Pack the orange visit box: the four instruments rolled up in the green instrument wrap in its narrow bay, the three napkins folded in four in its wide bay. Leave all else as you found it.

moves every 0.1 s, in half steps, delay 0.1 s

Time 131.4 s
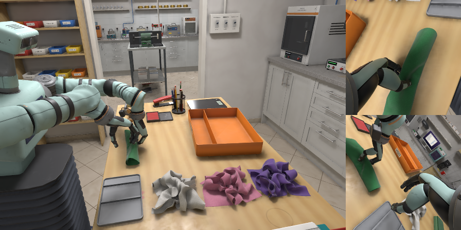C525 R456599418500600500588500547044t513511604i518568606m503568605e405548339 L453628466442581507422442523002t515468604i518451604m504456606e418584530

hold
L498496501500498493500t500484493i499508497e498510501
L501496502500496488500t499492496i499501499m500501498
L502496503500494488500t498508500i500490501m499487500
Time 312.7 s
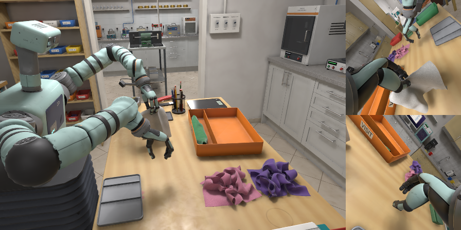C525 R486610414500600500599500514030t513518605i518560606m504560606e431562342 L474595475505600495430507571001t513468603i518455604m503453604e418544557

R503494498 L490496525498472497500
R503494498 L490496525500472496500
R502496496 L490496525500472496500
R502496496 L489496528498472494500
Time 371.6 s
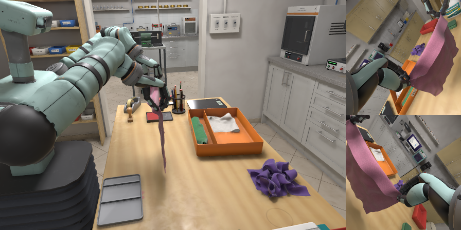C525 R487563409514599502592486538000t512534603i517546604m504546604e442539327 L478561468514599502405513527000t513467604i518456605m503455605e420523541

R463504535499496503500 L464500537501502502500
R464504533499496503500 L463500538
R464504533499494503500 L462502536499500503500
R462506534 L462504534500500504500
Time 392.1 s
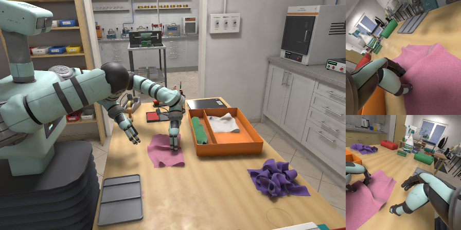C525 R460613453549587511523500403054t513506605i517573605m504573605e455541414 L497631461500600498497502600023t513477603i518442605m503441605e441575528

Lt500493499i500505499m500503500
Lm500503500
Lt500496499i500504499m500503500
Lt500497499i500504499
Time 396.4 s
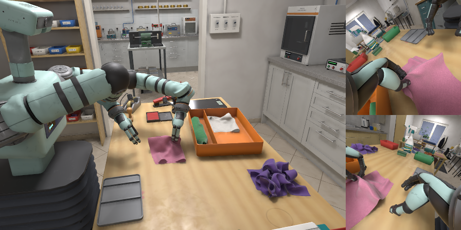C525 R460613453548587511523500403054t513506605i517573605m504573605e455541414 L497620461480598500500500600000t514466603i517453605m504454605e446571519

R521502529502514499500
R528506529502516499500
R533514522502514499500
R535522511502512499500
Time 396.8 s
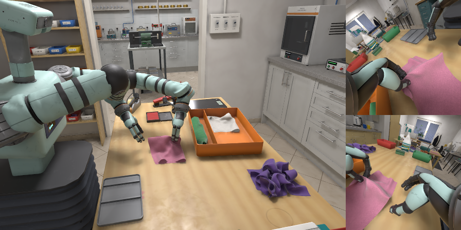C525 R465615459549587506513500401054t513506605i517573605m504573605e453544418 L497620461480598500500500600000t514466603i517453605m504454605e446571519

R535528503502510499500
R533528500500506500500
R528524499
R518516498502500499500
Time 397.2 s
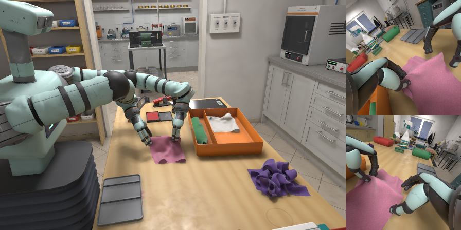C525 R473621461550587502505499400054t513506605i517573605m504573605e453550420 L497620461480598500500500600000t514466603i517453605m504454605e446571519

R508508497
hold
hold
hold
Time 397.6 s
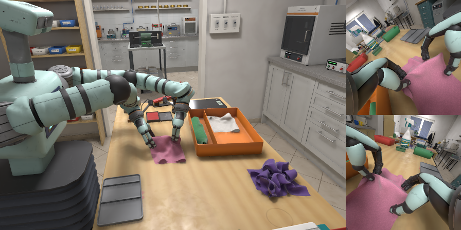C525 R476624461550587503505500400054t513506605i517573605m504573605e453552420 L497620461480598500500500600000t514466603i517453605m504454605e446571519

Rt500504500i500495500m500495500
hold
Rt500504500i500495500m500495500
Rt500504500i500495500m500495500
Rt500504500i500495500m500495500
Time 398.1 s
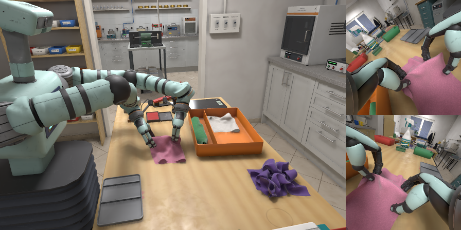C525 R476624461550587503505500400047t513509605i517568605m504568605e453552420 L497620461480598500500500600000t514466603i517453605m504454605e446571519

Rt500504500i500495500m500495500
Rt500504500i500495500m500495500
Rt500504500i500495500m500495500
Rt500505500i500495500m500495500
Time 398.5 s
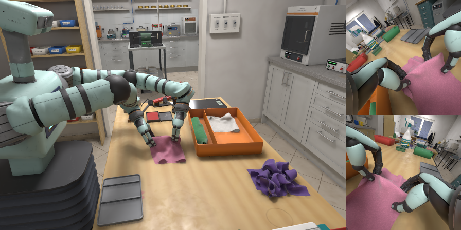C525 R476624461550587503505500400037t513513605i517563605m504563605e453552420 L497620461480598500500500600000t514466603i517453605m504454605e446571519

Rt500505500i500495500m500495500
Rt500505500i500495500m500495500
Rt500505500i500495500m500495500
Rt499506500i500495500m500495500
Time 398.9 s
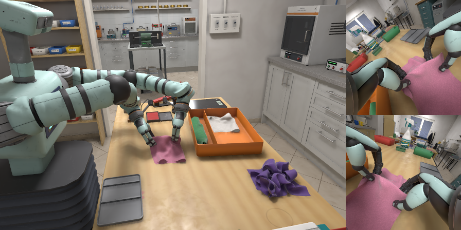C525 R476624461550587503505500400024t513519605i517556605m504556605e453552420 L497620461480598500500500600000t514466603i517453605m504454605e446571519

Rt499506500i500495500m500495500
Rt500506500i500495500m500495500
Rt500506500i500494500m500495500
Rt500506500i500494500m500495500
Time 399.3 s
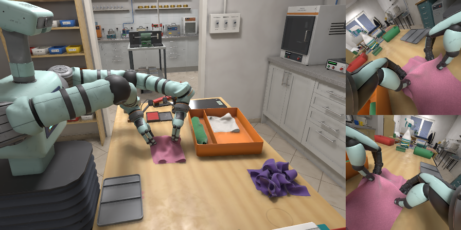C525 R476624461550587503505500400013t512525605i517550605m504550605e453552420 L497620461480598500500500600000t514466603i517453605m504454605e446571519

Rt500506500i500494500m500494500
Rt500506500i500494499m500494500
Rt500507499i500493498m500494499
Rt500509499m500494499
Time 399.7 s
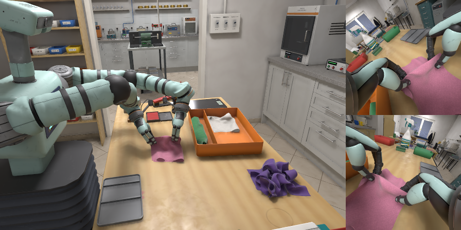C525 R476624461550587503505500400001t513530606i517545606m504544606e453552420 L497620461480598500500500600000t514466603i517453605m504454605e446571519

Rt501510497m500496498
Rt501516495i499490496m500494497
Rt502520492i498486494m500492495
hold
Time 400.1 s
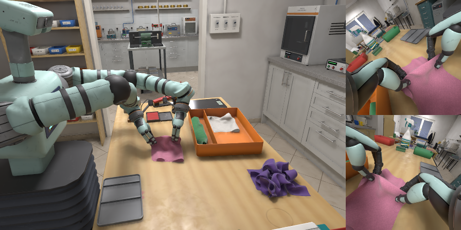C525 R476624461550587503505500400000t513531606i518544606m503543607e453552420 L497620461480598500500500600000t514466603i517453605m504454605e446571519

hold
hold
R499486498m502493497 L499486498
R497474499 L499474498
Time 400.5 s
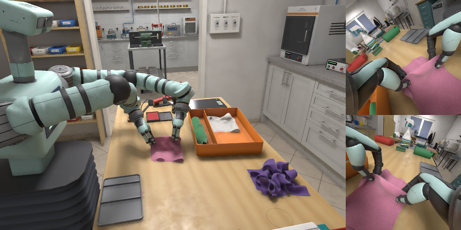C525 R476623461550587503505500400000t511531606i514544606m502542606e453552420 L497620461480598500500500600000t514466603i517453605m504454605e446571519

R496462498 L496462498e502500496
R498452497 L496454498e502500496
R498448497 L496452498499500503500e503494493
R496448498 L498450497499498503500e505486492
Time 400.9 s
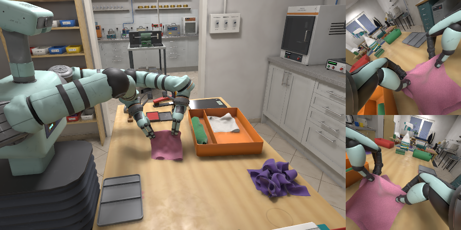C525 R476615461550587503505500400000t512531606i514544606m504542606e453546419 L497612461480598500500500600000t514466603i517453605m504454605e446570519

R498448497499498503500 L496448498e504486495
R495448496499496503500 L494448499501498502500e503488493
R492448495499498503500 L494448499500496504500
R492450495499498503500 L492450498500496504500
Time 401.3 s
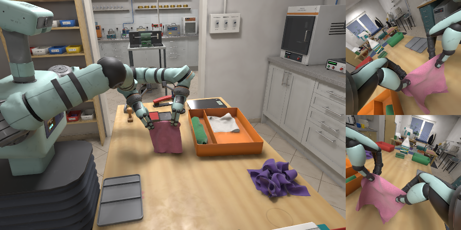C525 R475605461549587504507500400000t512531606i514544606m504542607e452538417 L497602461478598500499500600000t514466603i517453605m504454605e446567519

R495458496499498503500 L492458498
R495470496e500490493 L494468499
R496484498e503498493 L496484498e503502493
R498494497
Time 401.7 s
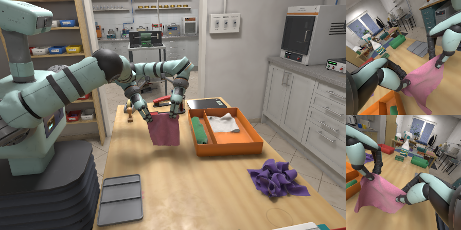C525 R474597460547588504508500400000t512531606i514544606m504542607e451532415 L496593461476597499497500600000t514466603i517453605m504454605e446562520

R499496498500500500500
L497496499
hold
R498498497
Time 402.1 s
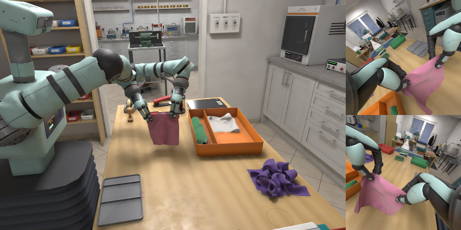C525 R474596460547588504508500400000t512531606i514544606m504542607e451532415 L496593461476597499497500600000t514466603i517453605m504454605e446563519

hold
hold
hold
hold
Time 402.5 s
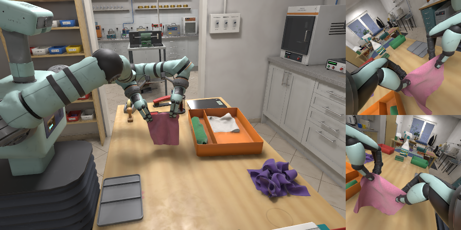C525 R474596460547588504508500400000t512531606i514544606m504542607e451532415 L496593461476597499497500600000t514466603i517453605m504454605e446563519

hold
hold
hold
hold
hold
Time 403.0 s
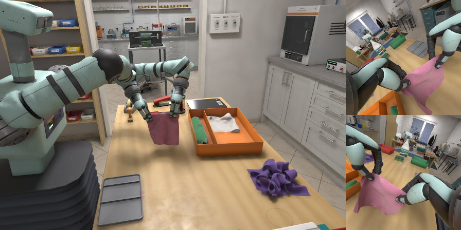C525 R474596460547588504508500400000t512531606i514544606m504542607e451532415 L496593461476597499497500600000t514466603i517453605m504454605e446563519

hold
hold
R496496493500494500500 L494496499500492500500
R494496490500486500500 L492496503500486500500
R492494488500480500500 L490494506500480500500
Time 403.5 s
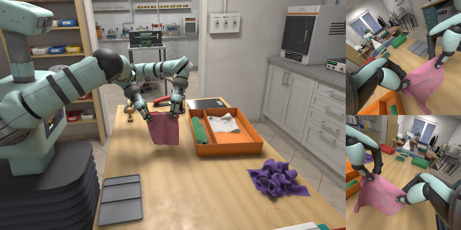C525 R474596460547588505512500401000t512531606i514544606m504542607e451532415 L496593461476597498493500600000t514466603i517453605m504454605e446563520

R491494487500476500500 L488494508500472500500
R493494485500472500500 L488494508498470501500
R495496484500472500500 L489494509498470501500
R498496485500472500500 L489496509500470500500
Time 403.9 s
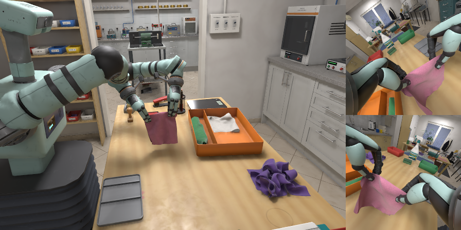C525 R473596457545588514531500405000t512531606i514544606m504542607e453529409 L494592463477597493473500596000t514466603i517453605m504454605e442564529

R498496485500472500500 L489498509500472500500
R500496486500472500500 L488496508500472500500
R502498485500472500500 L488496508500470500500
R503498486500472500500 L488498508501470502500
